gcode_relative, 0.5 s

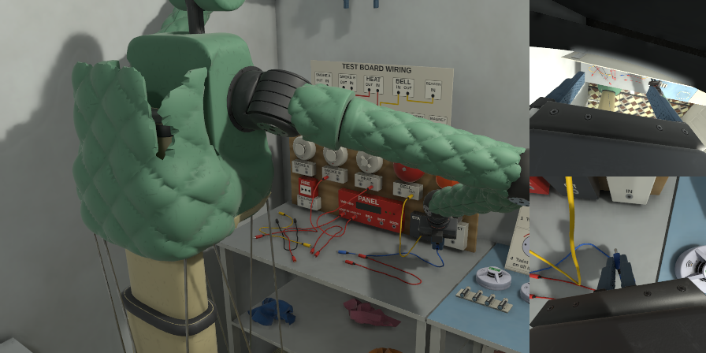R 666 -385 82, 44 17 -88, 36 -93 0, 10. L 882 34 813, 0 0 -100, 0 -100 0, 110. Camera -862 -1030 921, 70 63 -34, 65 -76 -6

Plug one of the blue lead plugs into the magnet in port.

T1 G91 G1 X81.1 Y2.2 Z-30.7 A2.0 B-6.0 C-17.3 S0.0
T2 G91 G1 X1.4 Y-0.5 Z-0.8
